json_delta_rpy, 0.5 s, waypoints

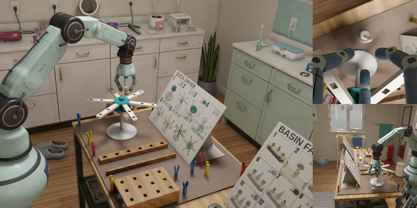R 554 247 179, 1 0 -100, 64 -77 1, 39, tips 0 -27 147, 23 14 147, -24 14 147. Base. Camera 5 -1126 910, 41 78 -48, 90 -44 6

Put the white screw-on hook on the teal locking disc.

{"arm": {"position": {"x": 1.1, "y": -2.6, "z": -101.9}, "rotation": {"roll": 0.3, "pitch": 0.5, "yaw": 2.7}, "thumb": {"thumb_x": 0.0, "thumb_y": 0.2, "thumb_z": 0.3}, "index": {"index_x": 0.1, "index_y": 0.2, "index_z": 0.0}, "middle": {"middle_x": -0.1, "middle_y": 0.1, "middle_z": -0.1}}, "base": {"forward": -0.2, "left": 0.1, "turn_left": 0.0}}
